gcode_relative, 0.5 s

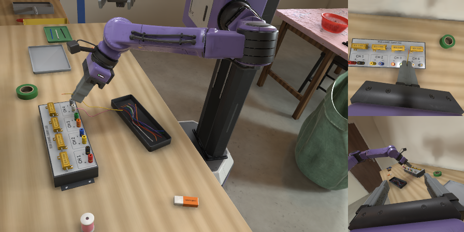R 446 -47 225, 32 94 -7, 93 -33 -15, 94. L 596 355 112, 52 5 -86, 4 -100 -4, 1. Camera 605 1040 630, -32 -71 -63, -95 28 16

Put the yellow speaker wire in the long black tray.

T2 G91 G1 X-41.0 Y-9.8 Z-6.1 A6.1 B0.5 C-20.3 S2.9
